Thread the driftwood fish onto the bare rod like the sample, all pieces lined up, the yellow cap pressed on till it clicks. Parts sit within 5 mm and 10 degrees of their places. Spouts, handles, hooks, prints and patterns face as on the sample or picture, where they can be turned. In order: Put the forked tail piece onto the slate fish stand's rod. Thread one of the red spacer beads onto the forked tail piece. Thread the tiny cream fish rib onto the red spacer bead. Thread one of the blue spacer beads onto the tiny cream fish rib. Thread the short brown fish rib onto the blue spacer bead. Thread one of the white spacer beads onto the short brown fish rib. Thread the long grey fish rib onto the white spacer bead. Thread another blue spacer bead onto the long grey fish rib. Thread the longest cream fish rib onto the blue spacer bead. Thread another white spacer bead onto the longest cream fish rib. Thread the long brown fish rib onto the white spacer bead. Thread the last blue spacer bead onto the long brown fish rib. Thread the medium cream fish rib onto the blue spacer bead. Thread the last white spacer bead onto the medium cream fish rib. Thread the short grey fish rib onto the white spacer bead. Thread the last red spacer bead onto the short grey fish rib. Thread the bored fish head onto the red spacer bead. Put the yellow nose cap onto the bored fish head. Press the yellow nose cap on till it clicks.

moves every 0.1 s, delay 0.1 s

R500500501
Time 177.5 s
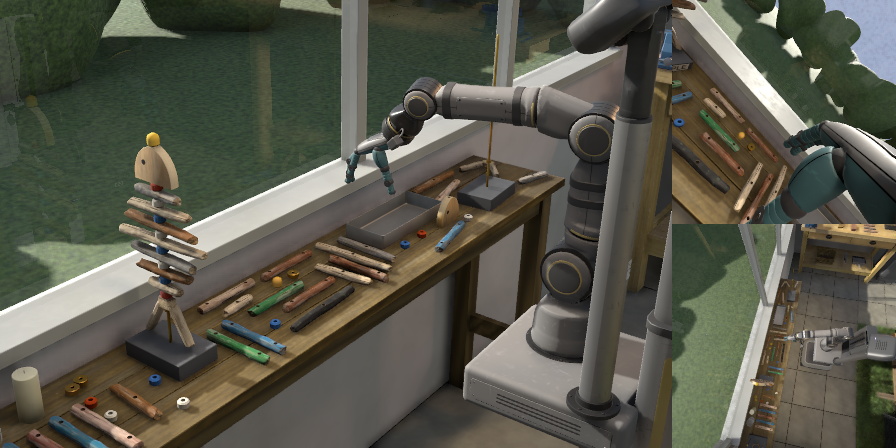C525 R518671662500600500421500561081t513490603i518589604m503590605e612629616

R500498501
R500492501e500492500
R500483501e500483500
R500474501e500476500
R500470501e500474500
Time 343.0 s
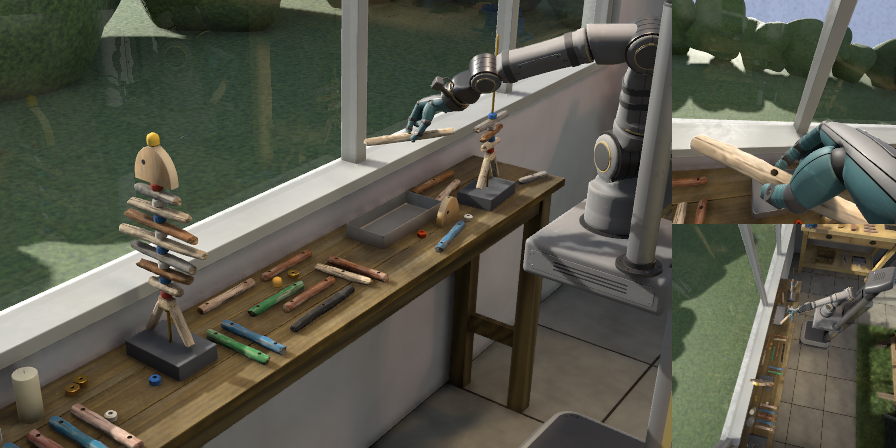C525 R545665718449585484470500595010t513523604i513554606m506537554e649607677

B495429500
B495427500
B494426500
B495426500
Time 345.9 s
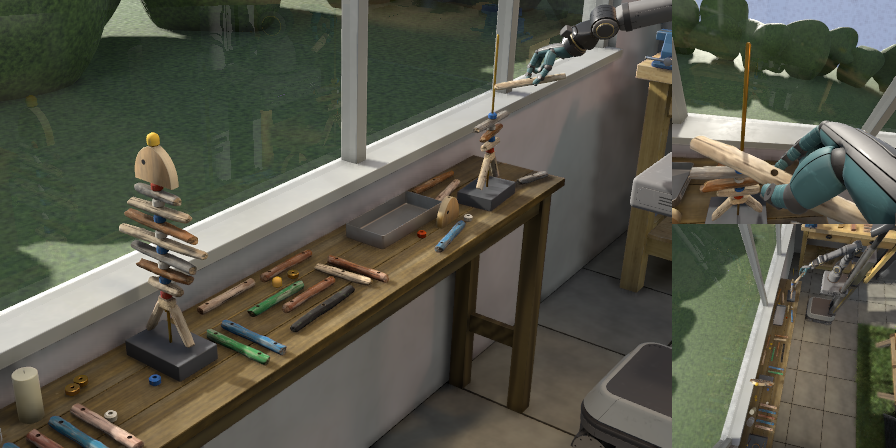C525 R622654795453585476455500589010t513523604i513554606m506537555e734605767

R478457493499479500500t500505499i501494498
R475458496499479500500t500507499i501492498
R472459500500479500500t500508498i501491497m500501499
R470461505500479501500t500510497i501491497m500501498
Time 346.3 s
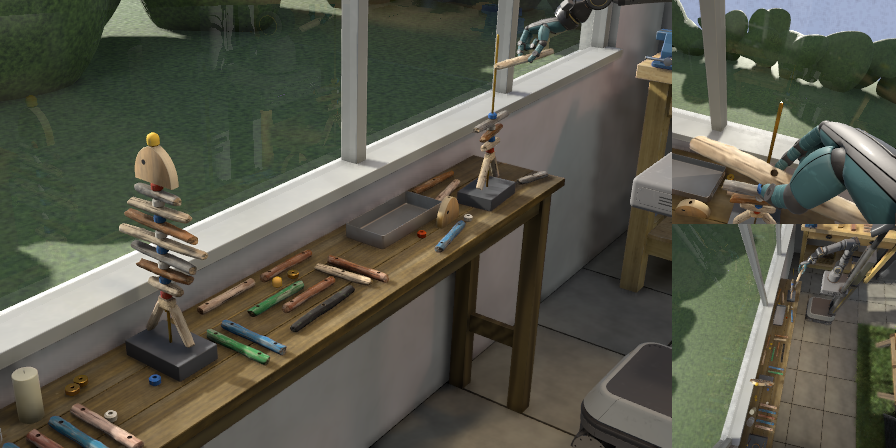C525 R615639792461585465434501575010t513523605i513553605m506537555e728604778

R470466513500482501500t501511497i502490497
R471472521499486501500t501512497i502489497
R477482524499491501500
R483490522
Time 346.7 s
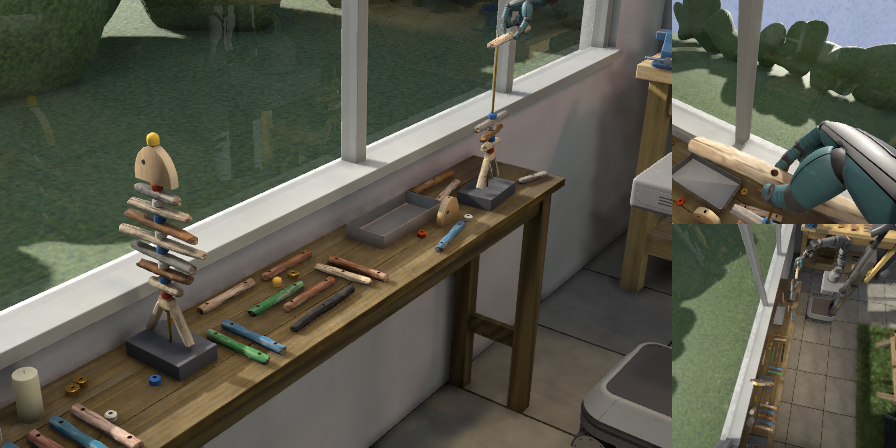C525 R605629795469585458420500560010t513523604i513553605m506538553e719606789

R491495514
R497498507500500500500
R500499502
hold
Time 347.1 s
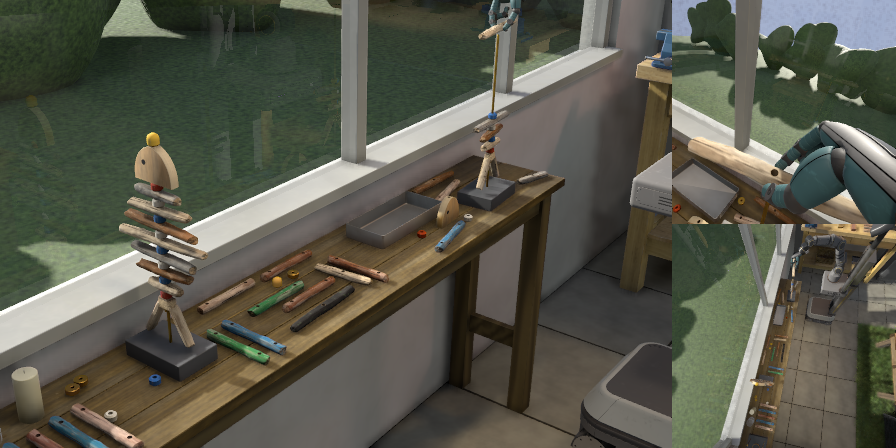C525 R601626801470585456418500557010t513523604i513553605m506538553e713609795

Rt501507498i501492497m500500499
Rt500504499i500495498
Rm500500501
R500500501t501505499
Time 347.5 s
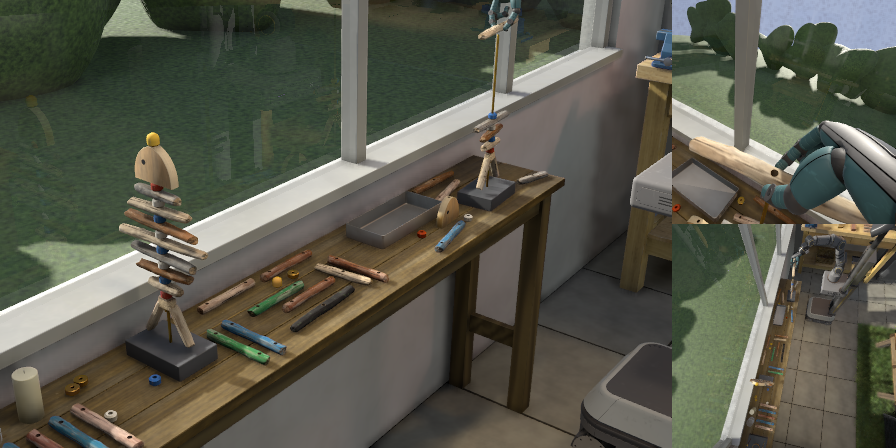C525 R601626801470585456418500557011t513522604i513553605m506538553e713609795

R500502502i501495499m499499502
R501504502500501500500
R501505502
R501505501
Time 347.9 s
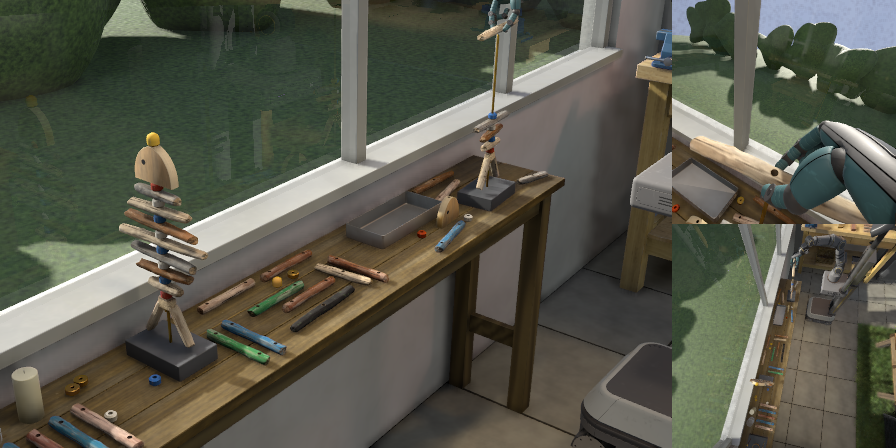C525 R601627801470585456418500558010t513523604i513554605m505537555e713609795

R500505501
R500505501
R500505501
R501504501
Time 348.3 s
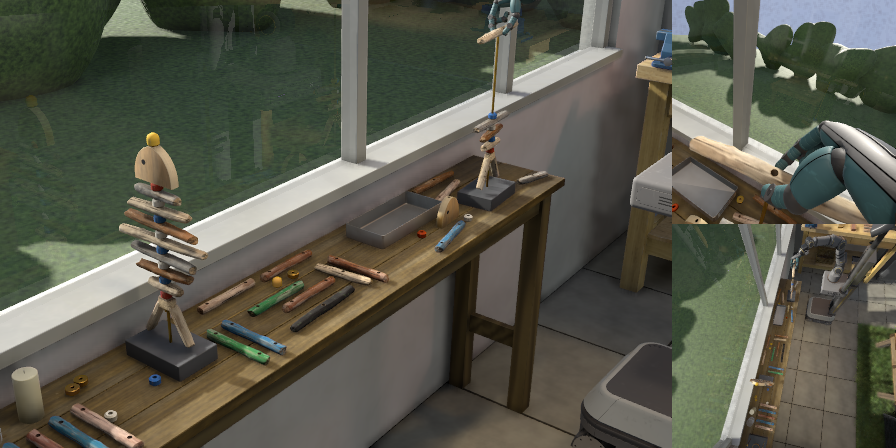C525 R601629801470585457418500558010t513523604i513554605m505537555e713608794

hold
hold
hold
R500509501
R500520501
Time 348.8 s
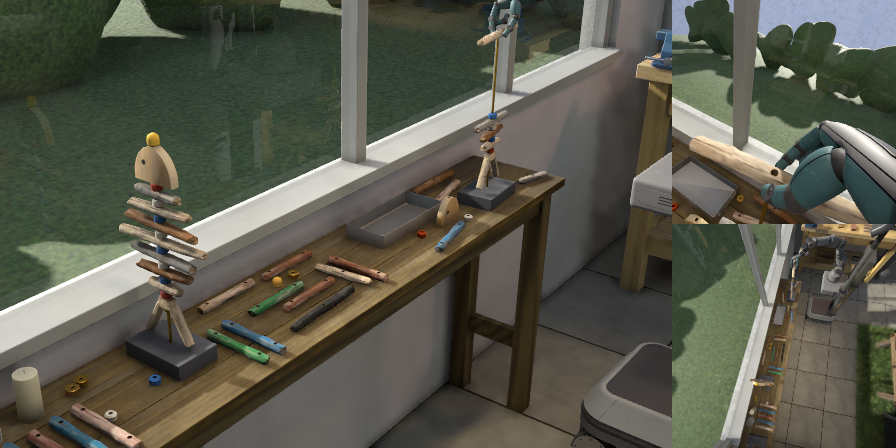C525 R601630801470585457418500558010t513523604i513554605m505537555e714608794

R500535501
R500546501
R500554501
R501558501
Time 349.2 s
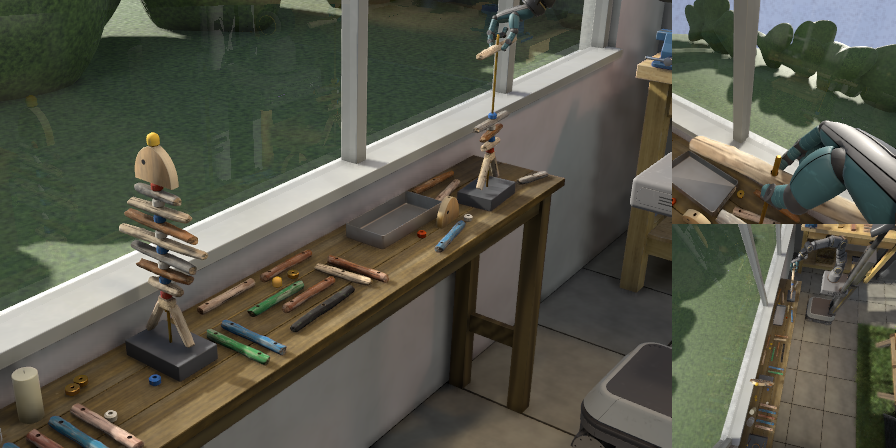C525 R601641801470585456418500558010t513523604i513554605m505537555e715608794

R501559501
R501558500
R501553501
R501546500
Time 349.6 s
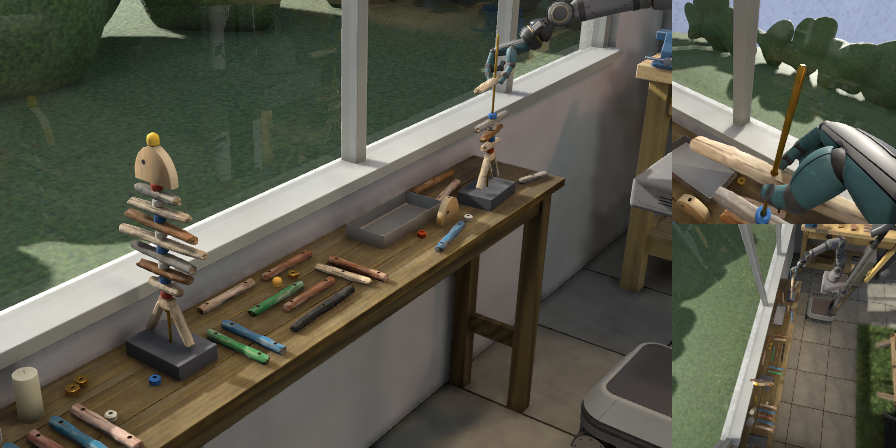C525 R601664801470585456418500558010t513523604i513554605m505537555e713609796

R500535501
R500525500
R500514501
R501506501
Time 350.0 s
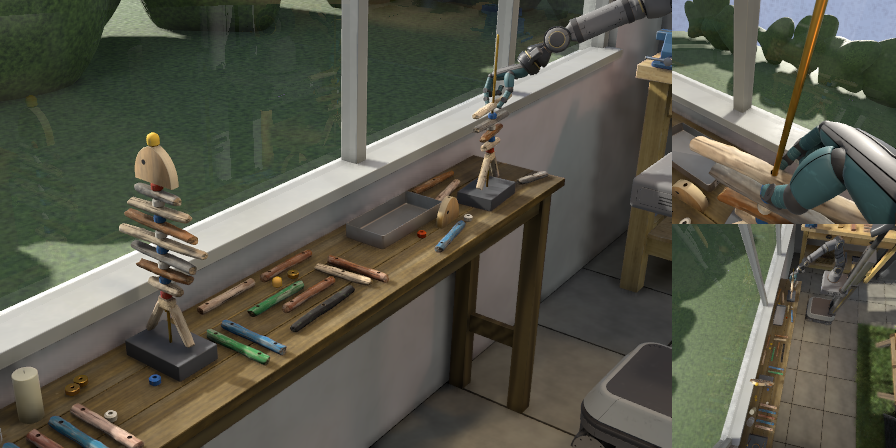C525 R601677801470585456418501558010t513523604i513554605m505537555e711610799

hold
hold
hold
R500500501t500503500i500497500
R500501501t499500500i500499500
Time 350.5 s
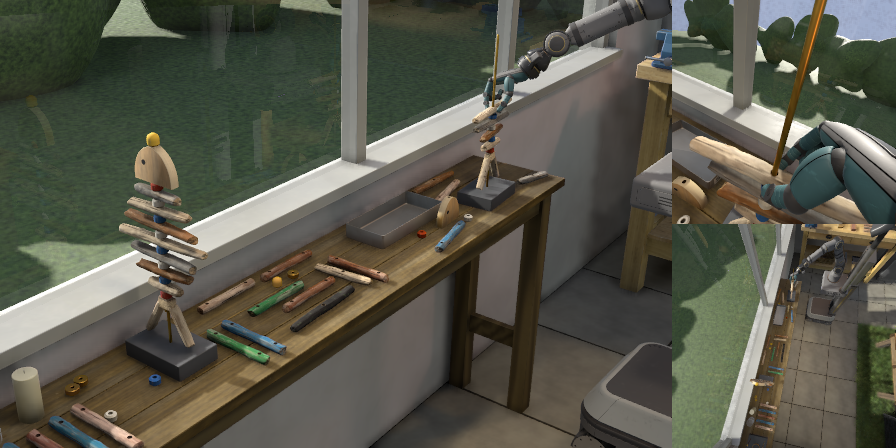C525 R601677801470585457418500558010t513523604i513554605m505537555e711610799

R500502501t500499500i500501500
Rt500498500i500502500
Rt500498500i500502500
R501498501t500497500i500503500
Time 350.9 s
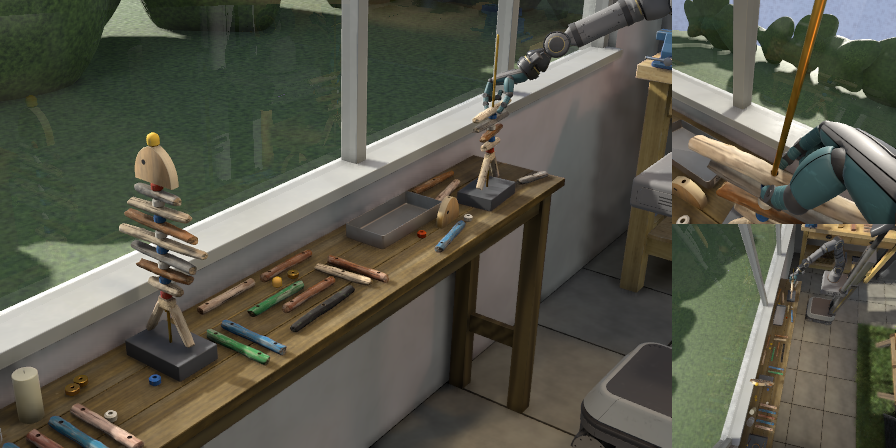C525 R601678801470585457418500558013t513521605i513556606m505537555e710611799

R505490506t500493500i500508500m500500502
R510482512t500494500
R516477514m500500505
R521477509i500502500m500500505
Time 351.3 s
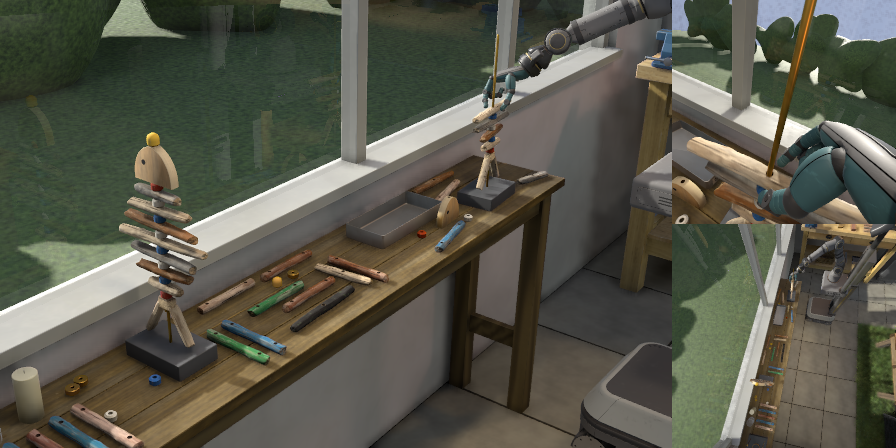C525 R603675803470585457418500558021t513515605i513562606m505537556e712610799

R525486492m500500505
R525498473
R518513457
R509523450
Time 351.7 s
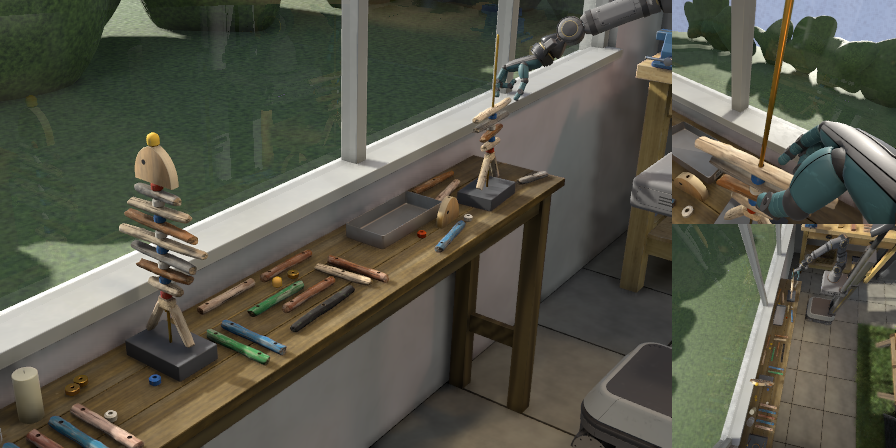C525 R611670801469585457418500558024t513514605i513564606m505537562e720606793

R498527452
R489527458
R485526465500501500500
R485522473500504500500
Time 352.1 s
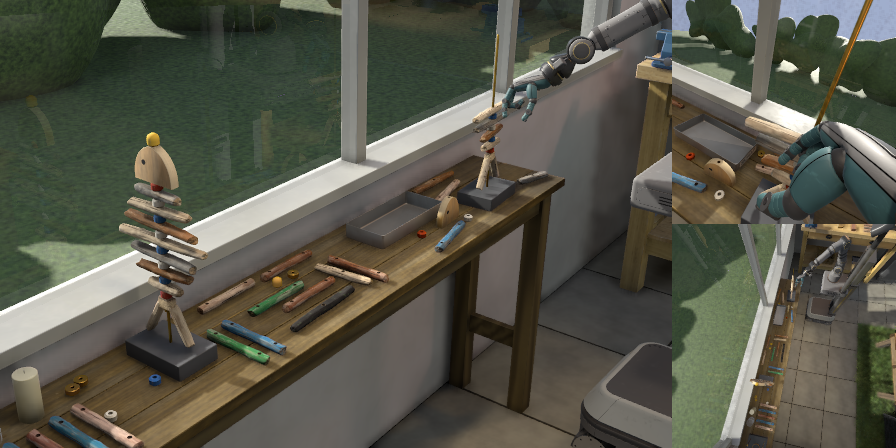C525 R610680783470585457418500558024t513514605i513564606m505537562e716606787

R488517479500507500500
R489514483500509500500
R490513485500509500500
R487517484500511500500
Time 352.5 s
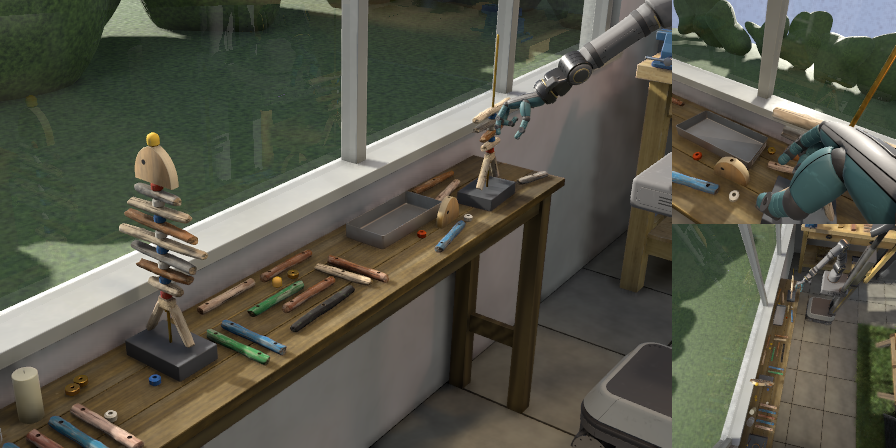C525 R606687775467585459423501564024t513514605i513564606m505537562e710608778

R485522481500515500500e480515455
R482527478500519501500e477522448
R481531478500521501500e476528446
R482536482500523501500e476534449
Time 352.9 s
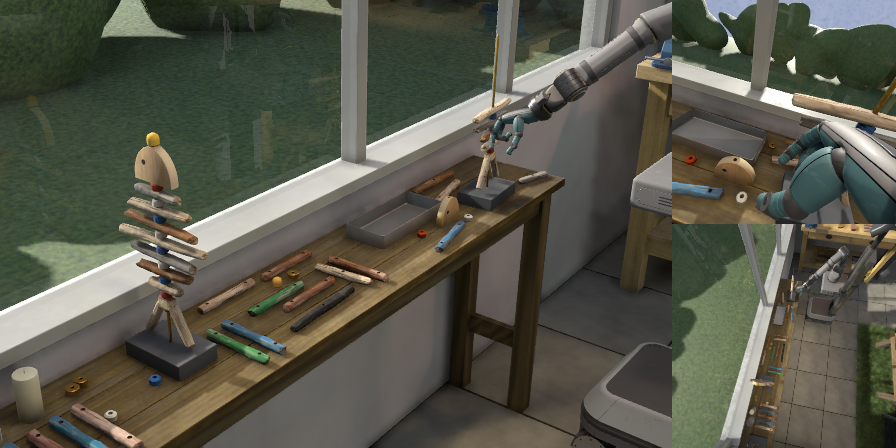C525 R600695768460585466437501577024t513514605i513564606m505537562e702615762

R484542488500523501500e475539455
R486545494500523501500e475542464
R488547499500523501500e474543473
R489546502500522500500e474544481
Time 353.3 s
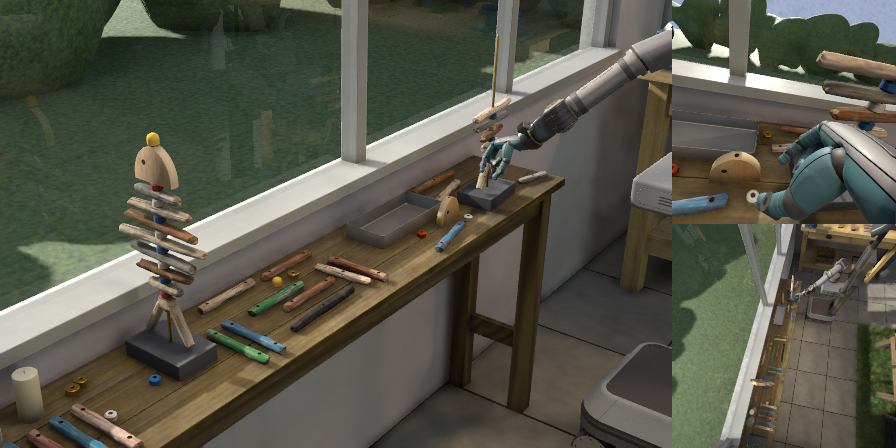C525 R594708764452585477457500590024t513514605i513564606m505537562e695625751

R489544504500521500500e475544487
R490540505500518500500e477541493
R492534505500512500500
R494525505500507500500
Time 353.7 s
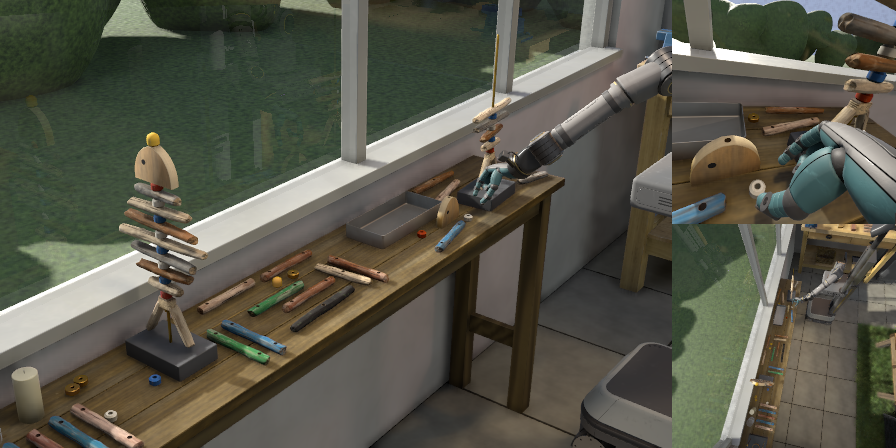C525 R590724765448585490482500598024t513514605i513564606m505537562e686640745

R497514504
R499505502
hold
hold
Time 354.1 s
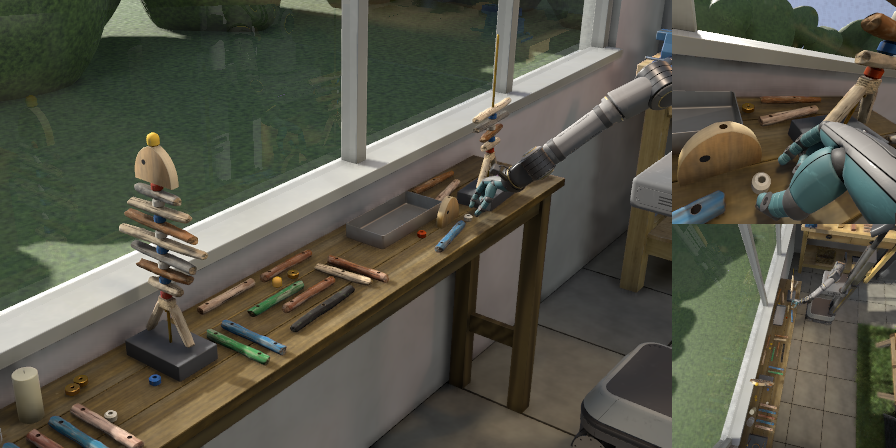C525 R588731767447585494488500599024t513514605i513564606m505537562e682647745

hold
R496507500t500502500i500497500
R491514500t500505500i500494500
R490516500t500505500i500494500
R492512500t500505500i500494500
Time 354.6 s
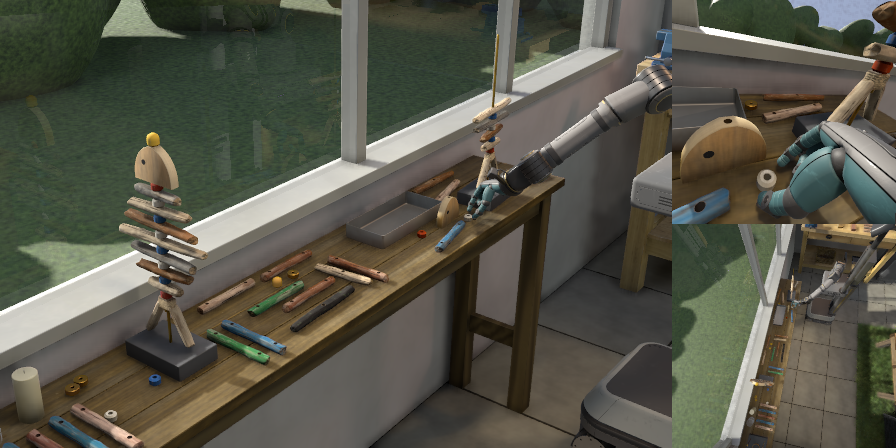C525 R586734766448585494488500599019t513517605i513560606m505537562e681649746

Rt500504500i500494500
Rt500504500i500493500
Rt500505500i500493500
Rt500505500i500493500
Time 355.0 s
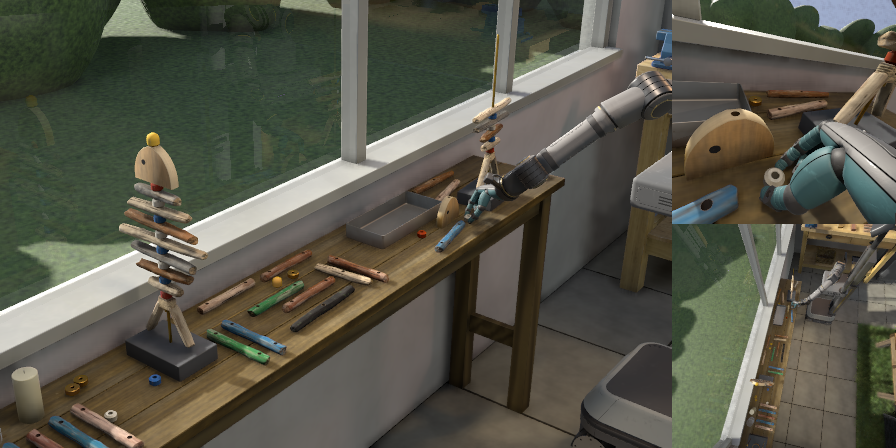C525 R585736766447585494488500599011t513521605i513553606m505537562e679653746

Rt500503499i500495498
Rt500508498i501491497m500500498
Rt501513496i502488495m500500497
R500498501t501514496
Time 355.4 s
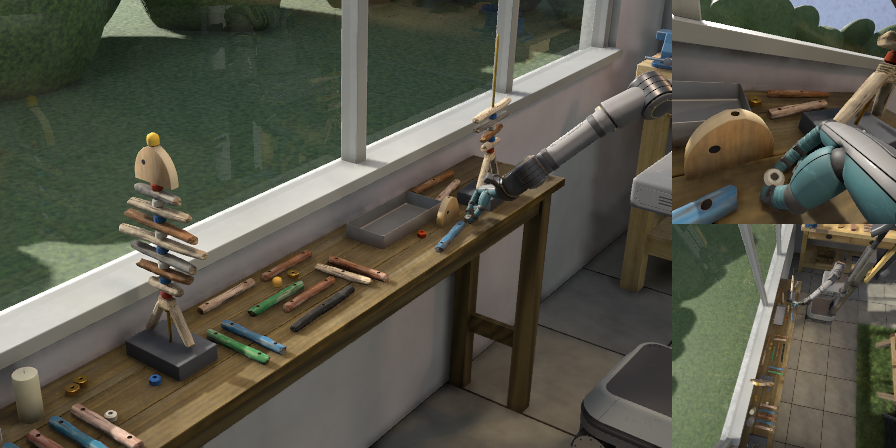C525 R585736766447585494488500599010t513522605i513551606m505537561e679653746

R500487501t501515496i502487495m500500497
R500474501
R501456499500498500500t501513497m500500497
R501444497500497500500
